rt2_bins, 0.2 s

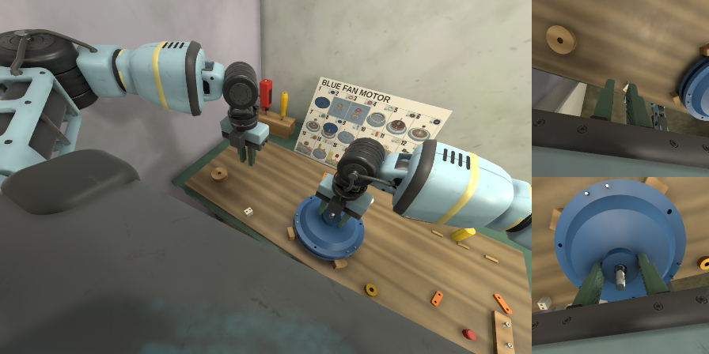R 418 -9 107, -1 -1 -100, -18 -98 1, 48. L 432 260 188, 0 1 -100, -2 -100 -1, 18. Base. Camera 114 35 573, 57 30 -77, 46 -89 0

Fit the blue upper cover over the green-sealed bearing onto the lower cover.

0 128 129 124 128 128 128 168 128 128 128 128 128 128 214 128 128 128
